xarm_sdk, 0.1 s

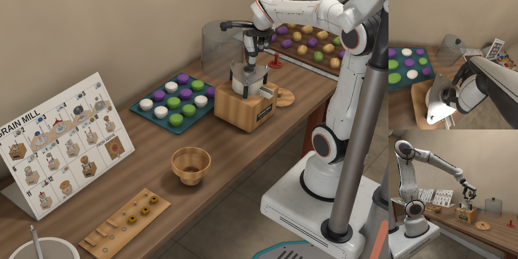R 519 -194 216, -4 6 -100, 67 -74 -7, 2, tips 24 49 155, 26 84 157, 9 62 98, -14 59 86, -31 58 77. Base. Camera -419 1211 1275, 50 -59 -63, -76 -65 1
arm.set_servo_cartesian([518.7, -194.0, 216.0, -176.0, -0.4, 42.2])
arm.set_gripper_position(15)
arm.move_thumb(24.3, 49.0, 154.7)
arm.move_index(25.6, 84.0, 156.5)
arm.move_middle(9.3, 61.5, 97.9)
arm.move_ring(-13.8, 58.8, 86.0)
arm.move_little(-30.9, 57.8, 77.2)
base.move(0.0, 0.0, 0.0)

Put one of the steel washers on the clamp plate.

arm.set_servo_cartesian([518.5, -194.5, 222.8, -175.9, -0.3, 42.3])
arm.move_thumb(24.5, 49.7, 154.6)
arm.move_index(24.9, 83.7, 156.5)
arm.move_middle(8.3, 61.5, 103.9)
arm.move_ring(-14.8, 59.8, 90.0)
arm.move_little(-29.9, 55.8, 83.2)
base.move(0.2, 0.0, 0.0)
